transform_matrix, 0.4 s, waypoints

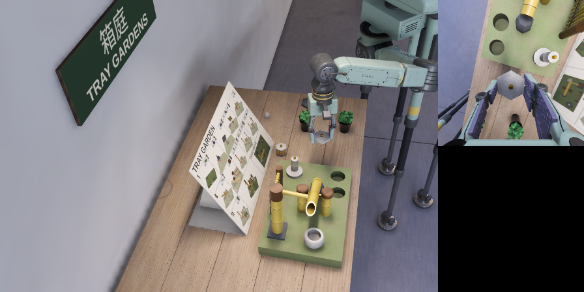R 662 259 1003, 4 10 -99, 89 -45 -1, 48. Base. Camera 1395 1166 2091, -27 -67 -69, -88 46 -10
matrix: 0.448 0.893 0.039 0.662 0.888 -0.449 0.096 0.259 0.103 -0.009 -0.995 1.003; gripper: 0.048
base: 0.000 0.000 0.000

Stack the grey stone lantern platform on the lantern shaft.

matrix: 0.851 0.517 0.093 0.730 0.513 -0.856 0.061 0.265 0.111 -0.004 -0.994 1.007; gripper: 0.038
